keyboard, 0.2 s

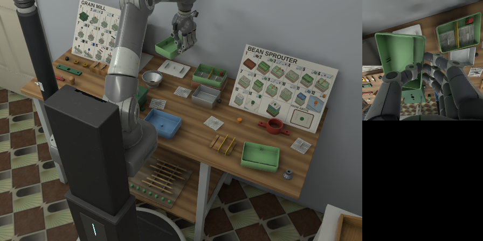R 21 1066 1586, -5 100 5, 74 7 -67, 0, tips 0 -12 175, 30 10 177, 0 9 177, -30 9 178. Base. Camera 1282, 1 70 71, 100 -2 0

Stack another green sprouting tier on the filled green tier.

> d28 f11 s12 e17
